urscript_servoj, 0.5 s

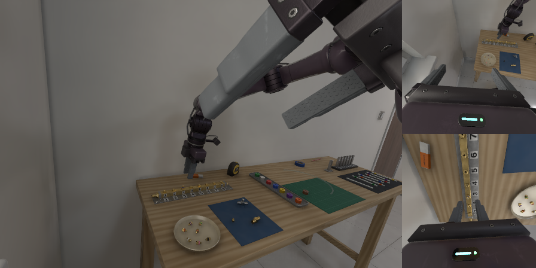R joints 25 72 -47 78 -60 -16 72, 424 -530 97, 10 -9 -99, -21 97 -11, 30. L joints 64 40 -54 114 -66 -10 -102, 495 -24 413, 30 -68 -67, -94 -32 -9, 110. Torso joints 902. Camera 601 123 425, -30 -93 -23, -95 28 11
servoj([0.4434, 1.2649, -0.8200, 1.3573, -1.0486, -0.2818, 1.2616]) # right
rq_move(187) # right
servoj([1.1241, 0.6939, -0.9397, 1.9941, -1.1604, -0.1752, -1.7831]) # left
rq_move(0) # left
set_torso([0.902])

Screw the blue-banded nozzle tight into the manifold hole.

servoj([0.2666, 1.5145, -0.8431, 1.7662, -0.7573, -0.4428, 1.4590]) # right
servoj([1.1254, 0.6908, -0.9414, 1.9887, -1.1606, -0.1757, -1.7851]) # left
